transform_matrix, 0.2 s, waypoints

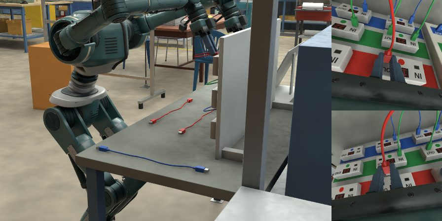R 565 -42 301, 47 0 -88, 0 100 1, 15. L 635 115 301, 46 -1 -89, 1 100 -1, 15. Base. Camera 1137 -1523 555, -44 85 -29, 89 46 0
right matrix: -0.883 0.003 0.469 0.565 0.005 1.000 0.003 -0.042 -0.469 0.005 -0.883 0.301; gripper: 0.015
left matrix: -0.888 0.010 0.459 0.635 0.006 1.000 -0.012 0.115 -0.459 -0.008 -0.888 0.301; gripper: 0.015
base: 0.000 0.000 0.000

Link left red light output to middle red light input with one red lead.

right matrix: -0.884 0.002 0.468 0.566 0.005 1.000 0.004 -0.042 -0.468 0.005 -0.884 0.300; gripper: 0.000
left matrix: -0.884 0.010 0.468 0.649 0.005 1.000 -0.012 0.114 -0.468 -0.009 -0.884 0.300; gripper: 0.000
